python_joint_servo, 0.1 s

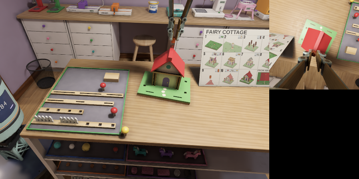R joints -14 46 65 0 69 100, 953 231 272, 0 0 -100, -100 -6 0, 17. Torso joints 50. Camera 806 -521 578, -3 75 -66, 100 6 2
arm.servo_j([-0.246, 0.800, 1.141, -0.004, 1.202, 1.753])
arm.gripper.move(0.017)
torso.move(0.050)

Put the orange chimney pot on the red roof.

arm.servo_j([-0.246, 0.804, 1.154, -0.004, 1.184, 1.753])
arm.gripper.move(0.000)
